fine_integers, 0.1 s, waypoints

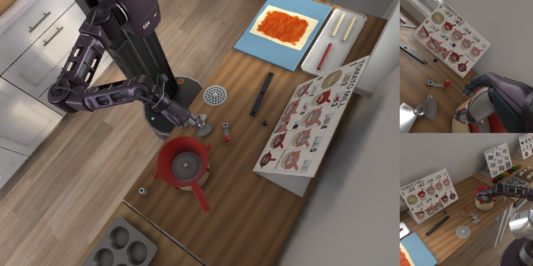R 503 -294 158, 12 5 -99, 99 2 12, 37, tips 12 15 105, 20 64 106, 6 64 106, -8 34 55, -18 33 50. Base. Camera 815 -501 883, -32 24 -92, 83 54 -14
50272,-29377,15841,21564,22097,1901,3667,1246,1472,10481,1999,6361,10565,554,6436,10567,-790,3413,5509,-1751,3268,4963,0,0,0

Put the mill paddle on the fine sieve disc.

48603,-25113,14393,20704,22746,1715,3048,1289,1817,10431,1999,6114,10517,555,6179,10470,-796,3389,5447,-1731,3267,4972,-7,89,-8
